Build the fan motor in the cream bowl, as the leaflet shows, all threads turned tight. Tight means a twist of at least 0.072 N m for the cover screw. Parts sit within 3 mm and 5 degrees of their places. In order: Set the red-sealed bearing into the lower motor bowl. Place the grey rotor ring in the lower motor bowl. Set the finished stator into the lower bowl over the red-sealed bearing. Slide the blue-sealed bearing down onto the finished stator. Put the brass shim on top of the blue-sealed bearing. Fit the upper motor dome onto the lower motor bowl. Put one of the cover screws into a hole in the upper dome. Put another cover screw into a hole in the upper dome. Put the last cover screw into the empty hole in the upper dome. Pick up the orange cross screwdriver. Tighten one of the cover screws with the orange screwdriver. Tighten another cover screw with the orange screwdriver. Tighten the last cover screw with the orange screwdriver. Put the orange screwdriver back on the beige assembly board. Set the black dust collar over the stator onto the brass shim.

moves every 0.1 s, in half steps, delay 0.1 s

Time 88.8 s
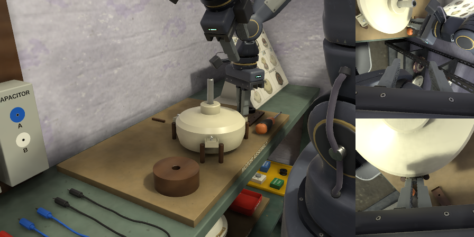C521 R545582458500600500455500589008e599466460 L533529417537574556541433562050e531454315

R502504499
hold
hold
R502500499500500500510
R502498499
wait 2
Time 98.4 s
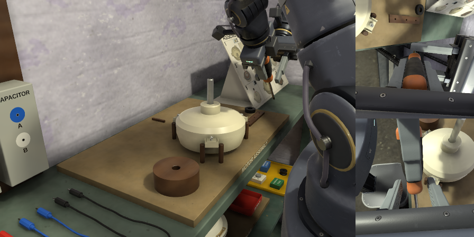C521 R560558458461571442417500555047e629464455 L558551456537574556541433562029e526462361

hold
R505494501
R509484508
R516470521 L498490492497498499500
R523456533 L491478484490492499500
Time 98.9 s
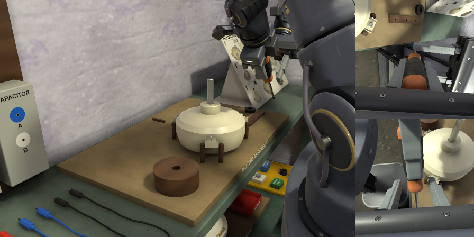C521 R561556459461571442417500555047e629463453 L558551456537574556541433562029e526462360

R530446540 L479464471481486499500
R535438545 L465454455474478499500
R535438545 L452450445468472497500
R530444540 L443452436465470499500
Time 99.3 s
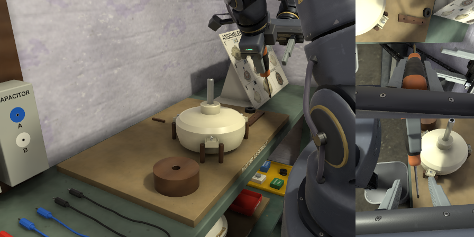C521 R568544469460571442417499556047e629460448 L553544450531582548531444576029e535456352

R522458531 L438462432466468501500
R517470522 L434468429465466504500
R510482510 L435480431467466503500
L432486433468464505500
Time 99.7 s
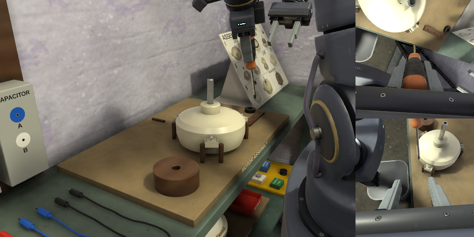C521 R572536475461571442417499556047e629460447 L539536436521592532511465593029e539453344

L436496440470464508500
L442506448469464511500
L448514458471464510500
L456522468474466510500e518506536
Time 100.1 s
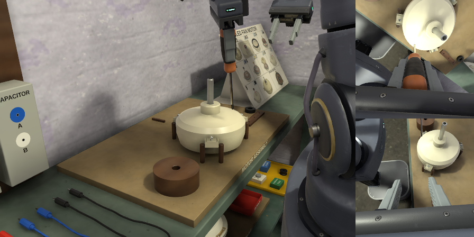C521 R572535476461571442417500556047e629460447 L526536424509599514486487598029e541453345

R501498497 L467522479478472510500
L481520490484478509500
L489514497491486508500
hold
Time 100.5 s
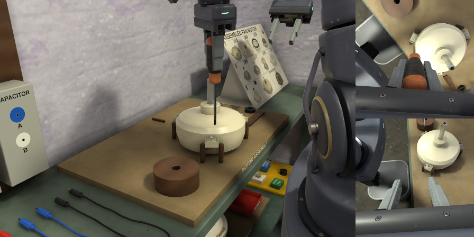C521 R572535476461571442417500556047e629460447 L520541421501600501468499595029e545454352

hold
hold
L500512496
L498526497
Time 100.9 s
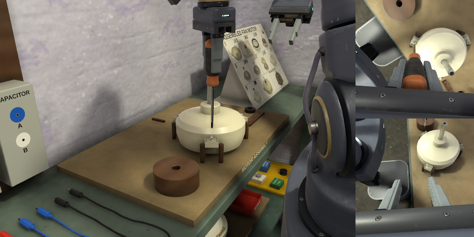C521 R572535476461571442417499556047e629460447 L519541421500600500467500594029e545454353

L498526497
L501518497
L501514497
L501514497500502500500
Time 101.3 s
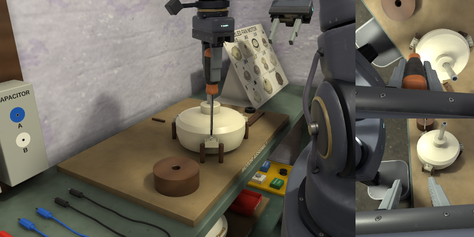C521 R572535476461571442417500556047e629460447 L519547421500600500467500594029e544455355

L501508497500514500500
L501506497500534500500
L501506497500564500500
L501506497500590500500
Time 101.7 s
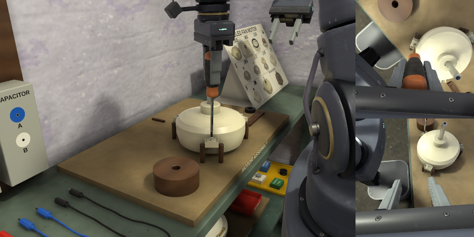C521 R572535476461571442417499556047e629460447 L519548421500600500483500599029e542455354

L499506498500604500500
L499506498500606500500
L502506499500604500500
L502506499500604500500
